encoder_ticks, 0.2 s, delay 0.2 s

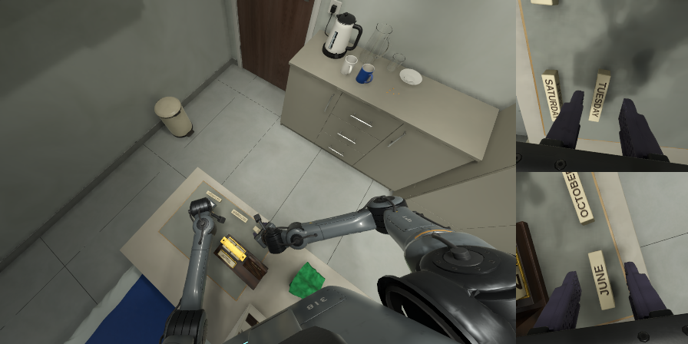R joints 16 34 -86 103 0 -61 -114, 259 -58 96, 32 13 -94, 37 -93 0, 52. L joints 3 0 -24 75 20 -70 31, 450 140 82, 17 8 -98, -43 90 0, 43. Torso joints 661. Base. Camera 211 -23 989, 33 -15 -93, -41 -91 0
2231,2434,1070,3217,2043,1349,753,52,2088,2053,1773,2906,2270,1246,2401,43,661,0,0,2048

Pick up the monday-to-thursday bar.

2230,2434,1071,3217,2041,1349,754,52,2097,2051,1779,2885,2262,1265,2400,43,661,0,0,2048
